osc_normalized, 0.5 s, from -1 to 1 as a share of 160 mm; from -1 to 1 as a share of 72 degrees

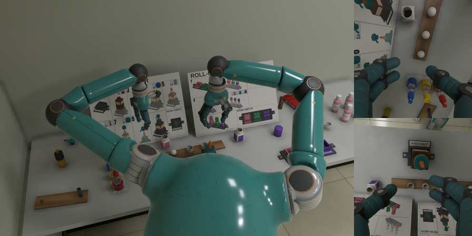R 386 57 260, 1 0 -100, -59 81 0, 48, tips 0 -33 145, 12 32 146, -12 32 146. L 386 346 203, 4 2 -100, -77 -63 -5, 38, tips 0 28 146, 12 -27 147, -12 -27 147. Base. Camera -582 -69 1058, 75 21 -63, 25 -97 -3

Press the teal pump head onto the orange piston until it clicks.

[0.155, -0.618, 0.110, 0.002, 0.000, -0.089, 0.23, 0.000, 0.000, 0.000, 0.000, 0.000, 0.000, 0.000, 0.000, 0.000, -0.174, 0.689, -0.051, 0.012, 0.009, -0.095, 0.37, 0.000, 0.000, 0.000, 0.000, 0.000, 0.000, 0.000, 0.000, 0.000, 0.000, 0.000, 0.000]
